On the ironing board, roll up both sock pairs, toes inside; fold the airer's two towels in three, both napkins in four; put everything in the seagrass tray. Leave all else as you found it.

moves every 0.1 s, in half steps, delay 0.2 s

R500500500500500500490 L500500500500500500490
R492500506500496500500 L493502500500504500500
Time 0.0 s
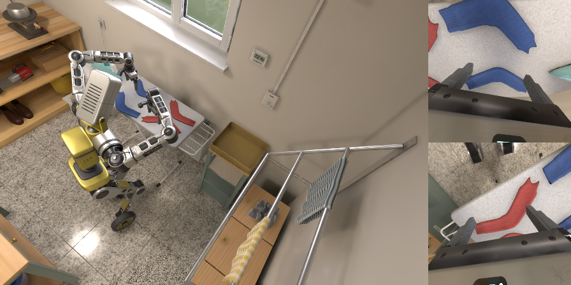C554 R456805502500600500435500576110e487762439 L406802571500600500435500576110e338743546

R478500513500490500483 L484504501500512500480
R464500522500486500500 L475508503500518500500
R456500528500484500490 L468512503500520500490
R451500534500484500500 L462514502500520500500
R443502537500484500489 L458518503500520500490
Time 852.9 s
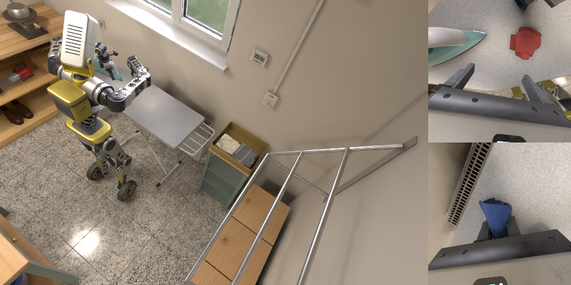C554 R414829607521598503515500401023e435761543 L366802590512599507550500413104e289761598

R504462499502486499500
R506460498502480499500
R507458495502478499500
R508456494500476497500
R510456493500476497500
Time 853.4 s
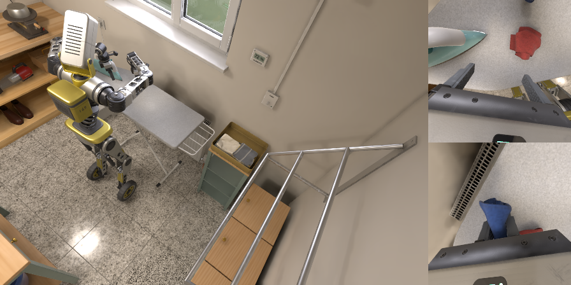C554 R415819607521598506524501403023e439756542 L366802590512599507550500413104e289761598

R511456492502476499500
R514456488502476499500
R517456486500476497500
R519458482500476497500
R521460481502476499500
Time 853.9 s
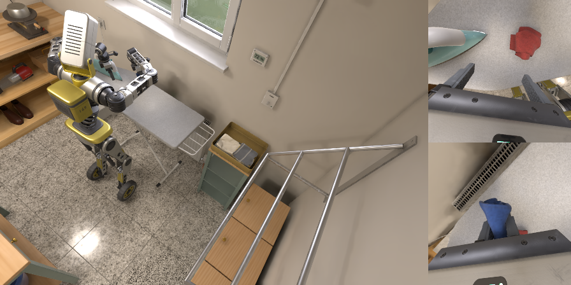C554 R418808605520597512545501411022e447749539 L366802590512599507550500413104e289761598

R523466477502476499500
R524470476503476498500 L502500499
R526474474500476497500 L509500496
R528478473500476497500 L517500493502500499500
R527484472500476497500 L525502490
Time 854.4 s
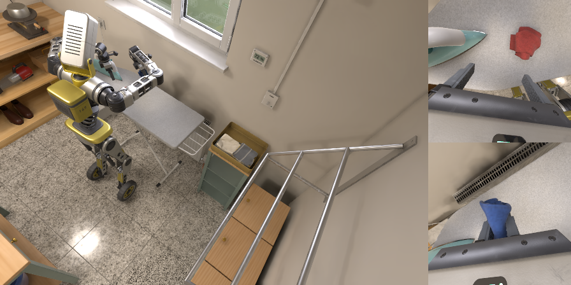C554 R424798599519596518564502423022e457743532 L366802590512599507550500413104e289761598

R527488472502476499500 L531504488500498497500
R525492473502476499500 L537508486500498497500
R522494475500474497500 L539512485500500497503
R518496477500474497500 L539516485500500497500
R517498479502476499500 L539520485
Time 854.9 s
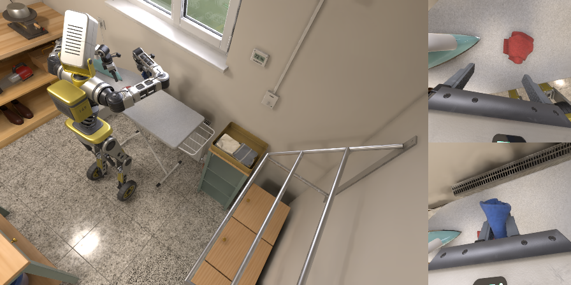C554 R431794592516596523579501439022e467741523 L373803588513599508551500414104e296763600

R516500481502476499500 L537526486500500497500
R514502485500478497500 L534532489503500498500
R506500491500486497500 L529536492
R500500497 L524536496500498497500
L518534497
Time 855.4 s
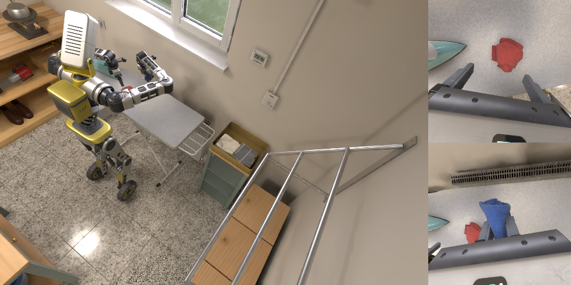C554 R435793587513595528591500459022e473742515 L382809584515598509551500414107e306768600

L515532497500500497500
L512528499502500496500
L507522500
hold
L502504499
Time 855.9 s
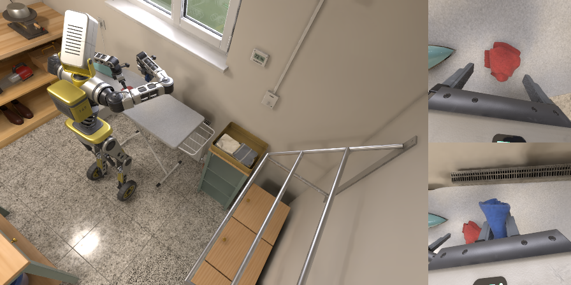C554 R435793587513595528592500461022e473742514 L387818583517598510551500414107e309772599

L500500500
hold
hold
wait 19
R500500500501500502497 L501508502
R500500500501500502508 L502516503
